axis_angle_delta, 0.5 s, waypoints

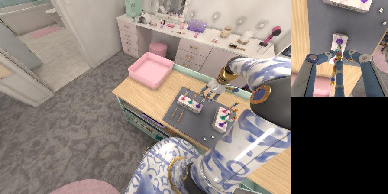R 520 52 190, 1 1 -100, -94 33 -1, 23, tips 0 -20 147, 16 9 147, -17 10 146. Base. Camera -1 190 716, 47 31 -83, 55 -83 0

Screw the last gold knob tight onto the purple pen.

position: 0.0 0.0 0.0; rotation: 0.08 -0.03 -1.00 0.3; gripper: 0.0; thumb: 0.0 1.0 0.0; index: -0.8 -0.4 0.0; middle: 0.6 -0.4 0.0
base: 0.0 0.0 0.0
